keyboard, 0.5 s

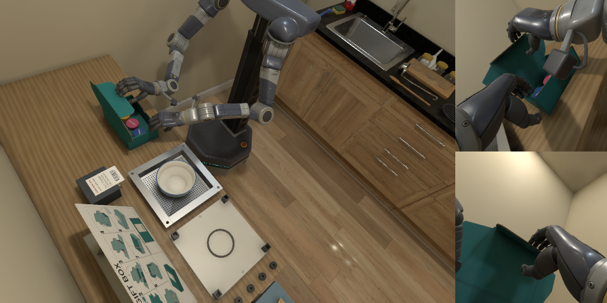R -254 846 768, -74 25 -63, -19 -97 -16, 49, tips 15 15 124, 21 79 125, 4 79 125, -13 80 122, -27 82 109. L -109 956 728, -42 91 -4, 91 42 7, 49, tips 15 -15 124, 21 -79 125, 4 -78 126, -13 -80 121, -28 -82 109. Base. Camera 1814, 17 82 55, 98 -21 0

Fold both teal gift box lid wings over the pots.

R> d22 r28 w43 k4 q2 l10 x1 index -1 1 0 middle 0 1 0 L> d2 r35 s19 i9 q7 j4 x1 middle 0 -5 0
